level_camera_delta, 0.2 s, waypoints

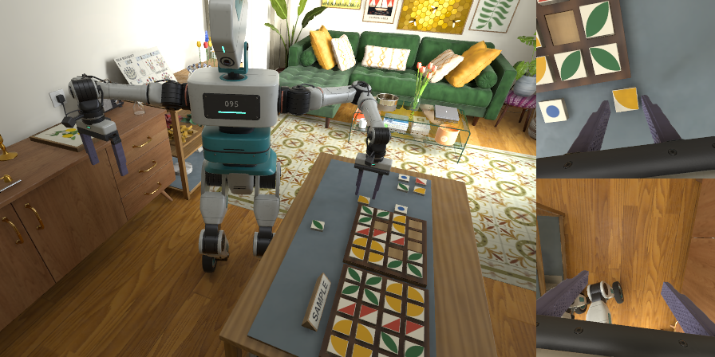R -520 577 896, 0 100 0, -89 0 46, 128. L 410 766 1018, 0 100 0, -92 0 39, 55. Base. Camera 818, 1 57 82, 100 -2 0

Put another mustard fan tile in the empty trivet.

L500503500500500500500 B500500500
